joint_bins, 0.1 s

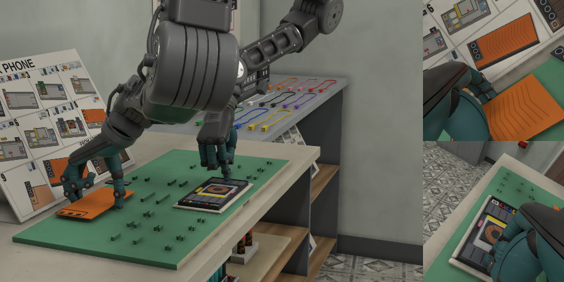R joints -3 47 -67 120 42 -44 -31, 122 -53 34, -14 0 -99, 1 100 0, 0, tips 21 44 80, 17 47 124, 6 44 74, -10 40 67. L joints -16 36 -45 116 -23 -58 66, 305 145 24, 2 0 -100, -100 -1 -2, 74, tips 15 0 124, 23 -89 125, 6 -89 125, -10 -40 66. Torso joints 533. Base. Camera -337 1139 419, 37 -90 -24, -93 -38 -1

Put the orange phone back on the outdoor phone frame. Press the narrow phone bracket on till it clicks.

128 127 127 125 129 130 126 0 128 128 128 128 128 128 128 128 128 128 128 128 128 128 128 128 128 128 128 155 128 127 128 128 128 128 128 128 128 128 128 127 128 128 128 128
